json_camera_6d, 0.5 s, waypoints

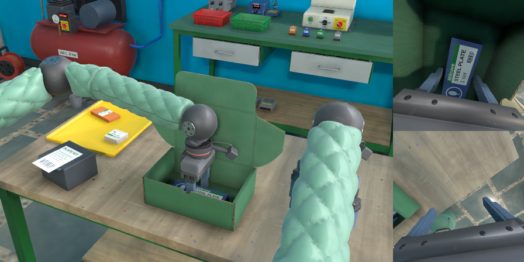R 245 173 817, -1 87 49, 65 38 -66, 110. L 4 161 1086, -1 87 49, -42 44 -79, 72. Base. Camera 707, 1 -87 -49
{"right": {"position": [0.245, 0.173, 0.817], "rotation": [0.759, -0.315, 0.570, 0.651, 0.378, -0.658], "gripper": 0.110}, "left": {"position": [0.004, 0.161, 1.086], "rotation": [0.905, 0.216, -0.366, -0.425, 0.438, -0.792], "gripper": 0.072}, "base": [0.000, 0.000, 0.000]}

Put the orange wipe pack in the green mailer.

{"right": {"position": [0.245, 0.173, 0.817], "rotation": [0.759, -0.316, 0.570, 0.651, 0.377, -0.659], "gripper": 0.110}, "left": {"position": [-0.045, 0.095, 1.060], "rotation": [0.909, 0.207, -0.362, -0.417, 0.443, -0.794], "gripper": 0.067}, "base": [0.000, 0.000, 0.000]}
